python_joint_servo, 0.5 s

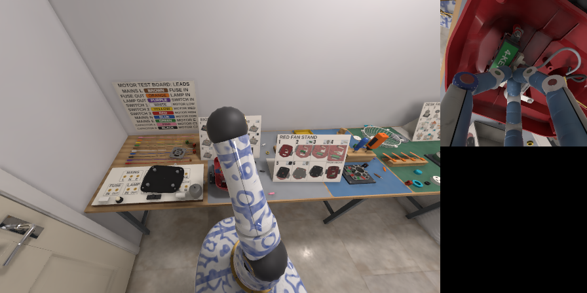R joints -16 35 -29 118 31 34 -22, 459 -53 898, 0 1 -100, 98 -21 0, 1, tips 0 -12 146, 5 4 146, -6 4 145. Torso joints 585. Base. Head -15 45. Camera 19 130 1612, 68 -18 -71, -26 -97 0
arm.servo_j([-0.278, 0.617, -0.501, 2.064, 0.542, 0.589, -0.390])
arm.gripper.move(0.001)
arm.move_thumb(0.000, -0.012, 0.146)
arm.move_index(0.005, 0.004, 0.146)
arm.move_middle(-0.006, 0.004, 0.145)
torso.move(0.585)
base.move(0.000, 0.000, 0.000)
head.move(-0.263, 0.787)

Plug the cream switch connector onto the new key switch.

arm.servo_j([-0.279, 0.615, -0.502, 2.062, 0.540, 0.591, -0.388])
arm.gripper.move(0.006)
arm.move_thumb(0.000, -0.015, 0.146)
arm.move_index(0.008, 0.006, 0.146)
arm.move_middle(-0.008, 0.005, 0.145)
head.move(-0.260, 0.786)
